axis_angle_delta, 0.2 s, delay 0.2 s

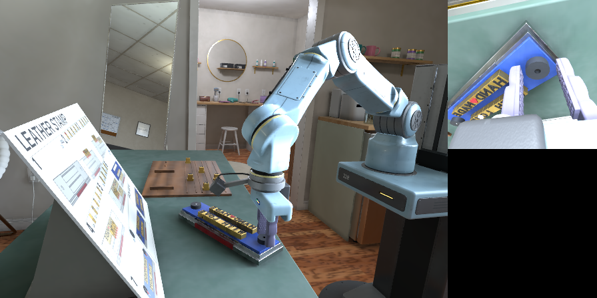R 639 298 45, -1 -1 -100, 4 100 -1, 35. Base. Camera 845 767 312, -24 -95 -21, -97 24 4

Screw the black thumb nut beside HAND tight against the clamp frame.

position: 0.3 -0.1 -0.1; rotation: 0.00 0.00 1.00 10.6
base: 0.0 0.0 0.0
